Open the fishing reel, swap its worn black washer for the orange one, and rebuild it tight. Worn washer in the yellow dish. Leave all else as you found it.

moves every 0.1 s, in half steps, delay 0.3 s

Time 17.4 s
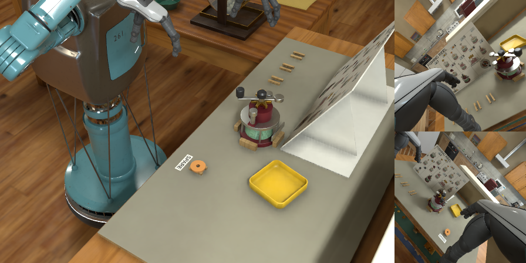C543 R473653494500600500590500457096t515488623i521606624m504606625e399639466 L536670551500600500409500543096t515512623i521394624m504394625e522645631

hold
B501497499
B504488496
B509477493
B513466490
B516456487
B518449485
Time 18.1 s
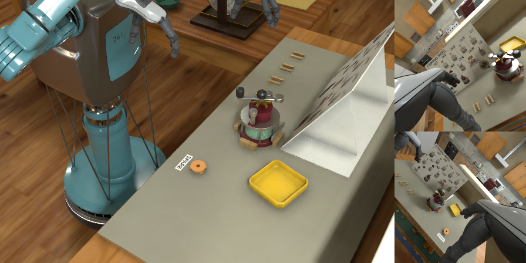C543 R471653488500600499590500456096t515488623i521606624m504606625e397639460 L535670545500600500410500544096t515512623i521394624m504394625e521645624

B520444483
B521440482
B521440482
B521442482
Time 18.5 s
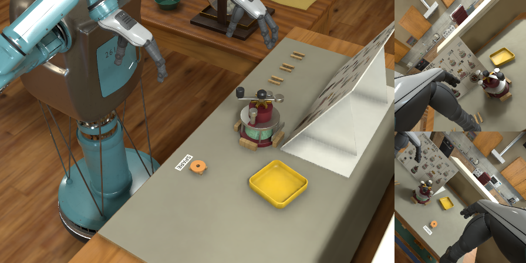C543 R464653462500600500588500452096t515488623i521606624m504606625e388639438 L530670515500600500412500548096t515512623i521394624m504394625e520645596

B519446483
B517452486
B514460488
B511470491
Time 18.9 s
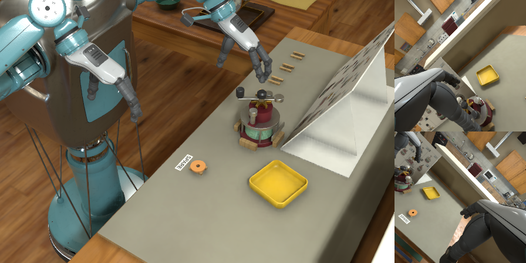C543 R453653431500600500585500448096t515488623i521606624m504606625e376639412 L522670481500600500415500552096t515512623i521394624m504394625e517645562

B507481494
B503492497
hold
hold
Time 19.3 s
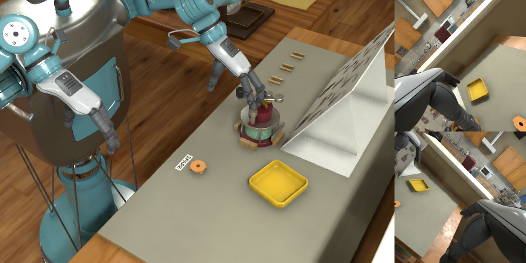C543 R446654415500600500584500445096t515488623i521606624m504606625e369639398 L517670462500600500416500555096t515512623i521394624m504394625e514645544

hold
hold
hold
hold
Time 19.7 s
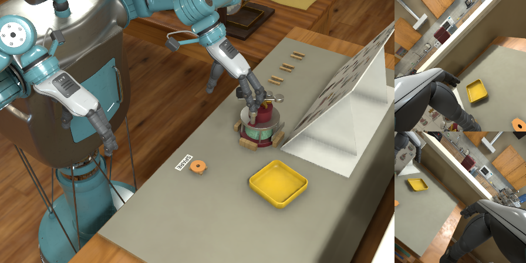C543 R446653415500600500584500445096t515488623i521606624m504606625e369639398 L517670463500600500416500555096t515512623i521394624m504394625e514645544

hold
hold
Li501500500m501500500
Li502500500
Li502500500m502500500
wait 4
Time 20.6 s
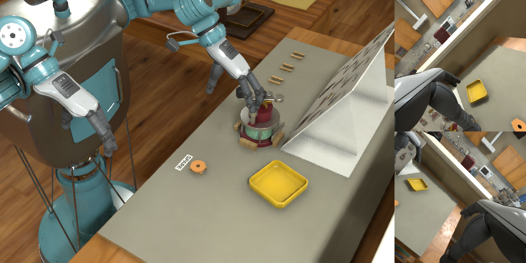C543 R446653415500600500584500445096t515488623i521606624m504606625e369639398 L517670463500600500416500555096t515512623i523394624m506394625e514645544

R490500485 L514500520500530500500t500498501i501505501m500502500
R480500469 L527500540500560500500t500493501i501511501m500508500
R478500467 L537500553500576500500t500488501i500514501m500512500
R480500471 L537500553500580500500t500487501i500512500m500512500
R486500480 L539500554500582500500i500511500m500512500
L539500555500584500500t500495499i500511500m500512500
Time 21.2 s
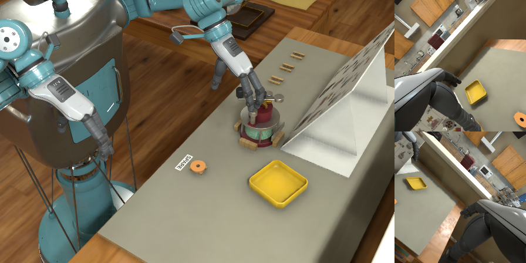C543 R444653411500600500584500445096t515488623i521606624m504606625e365642397 L520670468500600500435500576093t515509624i524403626m506399625e518650556

L539502555500584500500t500497498i500511500m500512500
L539504554500584500500t500492499i500510500m500512500
L538512551500584500500t500490500i500505500m500505500
L534520549502584500500t500489500i500503500m500505500
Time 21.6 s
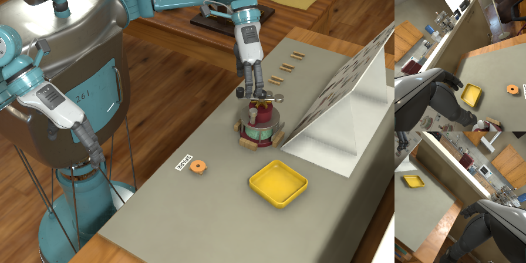C543 R442653408500600500584500445096t515488623i521606624m504606625e363643397 L528670480500600500490500599065t515496625i524418626m506414625e520657566

L529534542502582498500t500496500i500503500e498502466
L522548533502582498500t501480497i499512498m500512497e496500455
L514554518502576498500t500498500i500501500m500502500
L503548506502564500500t500494500i500501500m500503500
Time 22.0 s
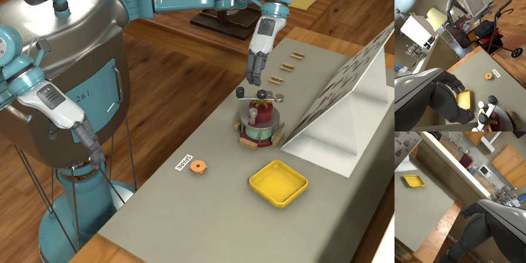C543 R442653408500600500584500445096t515488623i521606624m504606625e363643397 L536673490500600499548501588047t515486625i524425626m506423625e521660563

L500530500502538498500t499505501i501494501m500496502
L500512500502514498500i500497500
R500500502 Lm500498500
L500500500500500500500t500501500i500499500
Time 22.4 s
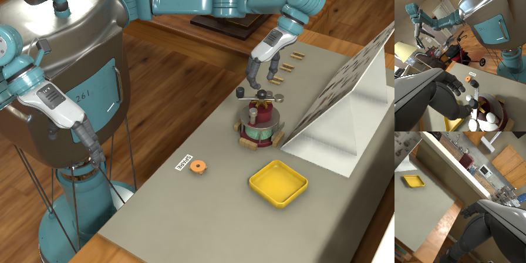C543 R442653408500600500584500445096t515488623i521606624m504606625e363643397 L538683494499600500584501554034t516478624i524429625m506428625e519661553

hold
hold
hold
L500510500t500497500i500503500m500502500
L500520500500500498500t500495500i500505500m500505500
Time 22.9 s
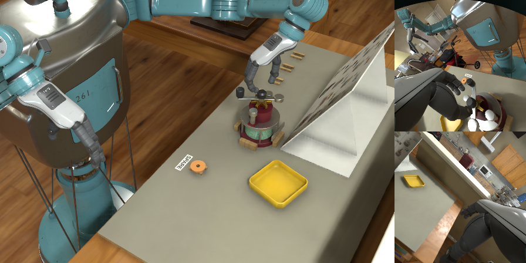C543 R442653408500600500584500445096t515488623i521606624m504606625e363643397 L538684494500600500586500551039t515480624i524426625m506426625e519661553

L502530502t500495500i500505500
L502532502t500495500i500505500m500505500
L500526500t500496500i500505500m500505500
L500516500t500496500i500505500m500505500
L500506500t500496500i500506500m500505500
